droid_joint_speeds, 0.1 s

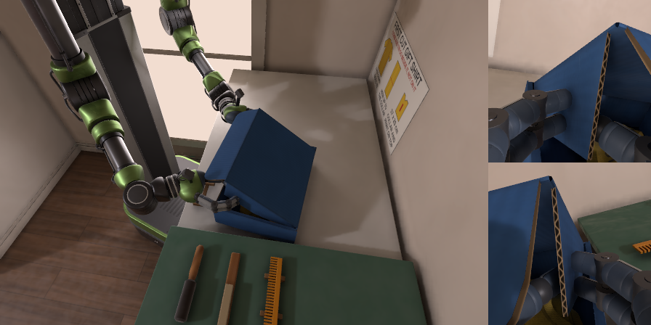R joints 27 -7 79 94 -82 -9, 550 -238 131, 97 24 -9, 23 -96 -13, 0, tips 0 -7 143, 12 8 145, -12 9 146. L joints -26 -17 84 145 -34 -48, 503 30 133, 99 -10 -3, -9 -97 21, 0, tips 0 9 144, 12 -7 144, -12 -9 146. Torso joints 719. Base. Camera 773 -562 730, -33 56 -76, 87 49 -2

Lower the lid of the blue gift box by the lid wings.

[0.00, 0.00, -0.01, 0.00, 0.00, -0.01, 1.00, 0.000, 0.000, 0.000, 0.000, 0.000, 0.000, 0.000, 0.000, 0.000, 0.00, 0.00, 0.00, 0.00, 0.00, 0.00, 1.00, 0.000, 0.000, 0.000, 0.000, 0.000, 0.000, 0.000, 0.000, 0.000, 0.000, 0.000, 0.000, 0.00]
